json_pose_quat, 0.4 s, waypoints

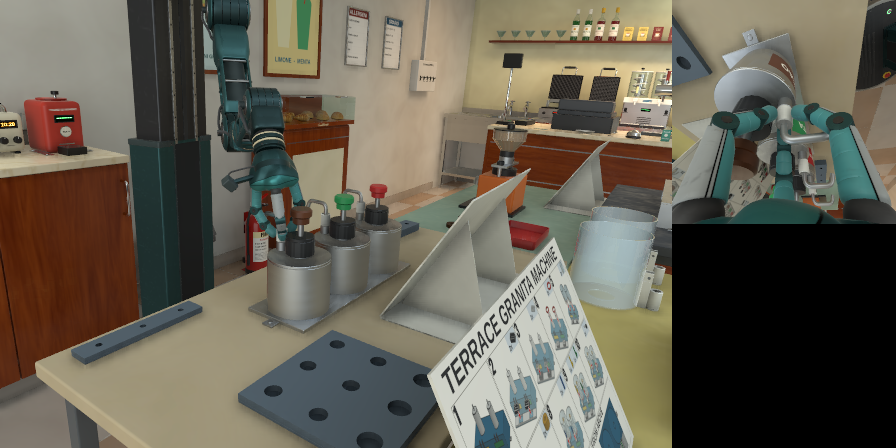R 435 -351 956, 11 13 -99, -52 85 6, 19, tips 0 -18 152, 16 9 152, -15 9 153. Base. Camera 855 -1141 1246, -35 89 -29, 93 38 5
{"arm": {"position": [0.435, -0.351, 0.956], "rotation": [0.070, -0.269, 0.959, 0.051], "gripper": 0.019, "thumb": [0.000, -0.018, 0.152], "index": [0.016, 0.009, 0.152], "middle": [-0.015, 0.009, 0.153]}, "base": [0.000, 0.000, 0.000]}

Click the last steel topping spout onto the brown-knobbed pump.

{"arm": {"position": [0.434, -0.358, 0.973], "rotation": [0.070, -0.270, 0.959, 0.048], "gripper": 0.051, "thumb": [0.000, -0.033, 0.152], "index": [0.029, 0.017, 0.152], "middle": [-0.032, 0.019, 0.151]}}
